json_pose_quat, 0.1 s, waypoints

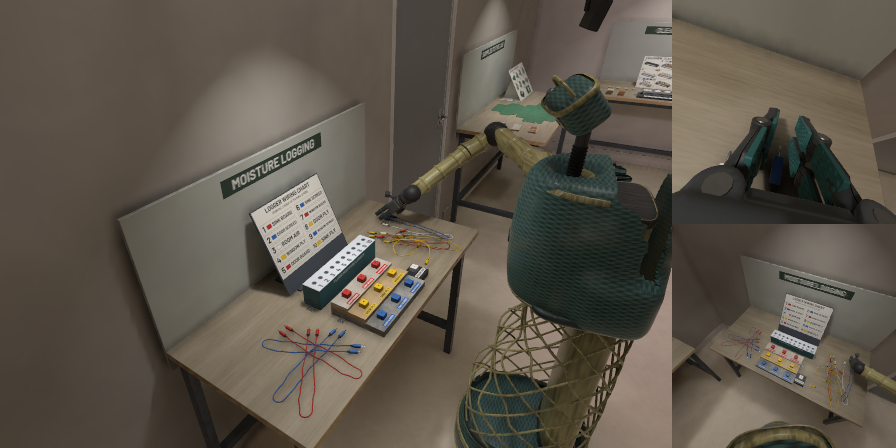R 826 -447 31, 71 -13 -69, -19 -98 0, 24. Base. Camera 210 1427 1166, 36 -77 -52, -92 -40 -5
{"arm": {"position": [0.826, -0.447, 0.031], "rotation": [0.036, 0.916, -0.087, 0.391], "gripper": 0.024}, "base": [0.000, 0.000, 0.000]}

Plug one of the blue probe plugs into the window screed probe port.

{"arm": {"position": [0.824, -0.447, 0.031], "rotation": [0.037, 0.911, -0.085, 0.401]}}
